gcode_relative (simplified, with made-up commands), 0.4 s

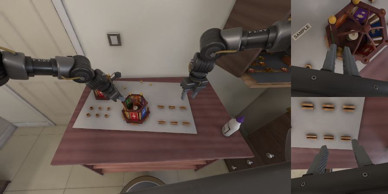R 496 -299 204, 0 0 -100, 8 -100 0, 50. L 582 60 154, 19 -41 -89, -90 -43 0, 15. Base. Camera 128 -12 663, 65 -10 -75, -15 -99 0

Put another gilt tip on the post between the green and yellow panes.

T2 G91 G1 X0.4 Y0.6 Z-8.1 A0.0 B0.0 C0.0 S0.0
